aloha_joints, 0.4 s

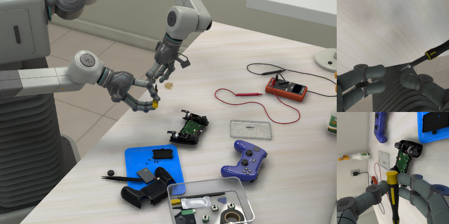R joints 104 -14 -106 88 27 -36 -109, 492 424 876, 34 80 -50, -15 -48 -86, 10, tips 0 -13 144, 12 14 146, -12 14 146. L joints 61 117 -59 113 -56 78 -62, 376 470 863, -8 -34 -94, 57 -79 23, 19, tips 0 19 130, 12 -17 131, -12 -17 130. Torso joints 123. Camera 1587 58 1738, -74 28 -62, 35 94 1
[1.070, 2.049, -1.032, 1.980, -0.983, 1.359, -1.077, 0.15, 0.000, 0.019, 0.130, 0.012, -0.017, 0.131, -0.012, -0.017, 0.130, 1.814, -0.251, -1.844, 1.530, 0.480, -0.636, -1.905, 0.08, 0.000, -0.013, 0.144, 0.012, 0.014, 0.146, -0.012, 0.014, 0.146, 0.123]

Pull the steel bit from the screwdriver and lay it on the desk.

[1.067, 2.037, -1.024, 1.979, -0.983, 1.346, -1.051, 0.11, 0.000, 0.016, 0.130, 0.012, -0.015, 0.131, -0.012, -0.015, 0.131, 1.814, -0.251, -1.844, 1.530, 0.480, -0.635, -1.905, 0.00, 0.000, 0.015, 0.128, 0.012, -0.010, 0.134, -0.012, -0.010, 0.134, 0.123]
